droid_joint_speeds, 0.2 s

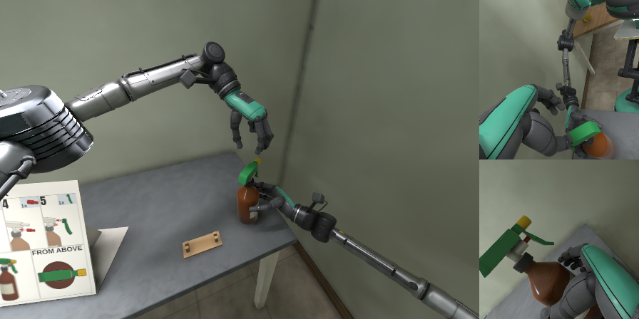R joints 28 43 -53 96 -20 15 152, 490 -11 968, -3 100 -8, 100 3 0, 85, tips 15 -3 124, 21 97 126, 4 97 126, -13 97 122, -28 94 107. L joints 103 22 -87 64 136 -88 -70, 485 7 1170, -7 -6 -100, 45 89 -8, 42, tips 15 -18 125, 24 -75 126, 6 -75 125, -10 -40 66, -22 -40 59. Torso joints 322. Base. Camera 113 6 1395, 81 6 -59, 7 -100 0

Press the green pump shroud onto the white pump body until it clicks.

[-0.11, 0.35, 0.21, -0.03, 0.18, 0.37, -0.02, 0.11, 0.000, 0.000, 0.000, 0.000, -0.007, 0.000, 0.000, -0.011, 0.001, 0.000, -0.015, 0.001, 0.000, 0.007, -0.002, 0.01, -0.02, 0.02, -0.02, 0.00, -0.03, 0.02, 0.56, 0.000, 0.000, 0.000, 0.000, 0.000, 0.000, 0.000, 0.000, 0.000, 0.000, 0.000, 0.000, 0.000, 0.000, 0.000, 0.000, 0.000, 0.000, 0.00]
